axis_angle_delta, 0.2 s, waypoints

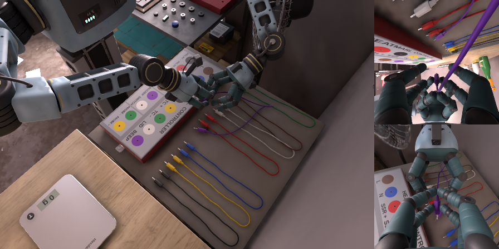R 490 28 147, 39 56 -73, 89 -42 15, 0, tips 19 -5 131, 19 8 130, -19 14 131, -19 -11 131. L 503 46 121, -29 -82 -50, 90 -42 15, 40, tips 19 30 130, 19 -26 130, -19 -26 130, -19 26 130. Base. Camera 745 -328 751, -34 35 -87, 77 64 -4

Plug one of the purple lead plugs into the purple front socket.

right gripper: 0.0; thumb: 0.0 0.2 -0.1; index: 0.0 -0.3 -0.2; middle: 0.0 -0.6 -0.2; ring: 0.0 0.6 -0.3
left position: 0.0 0.0 0.0; rotation: -0.18 -0.72 0.67 0.1; gripper: 6.1; thumb: 0.0 1.0 0.1; index: 0.0 -1.3 0.1; middle: 0.0 -1.3 0.1; ring: 0.0 1.3 0.1
base: 0.0 0.0 0.0
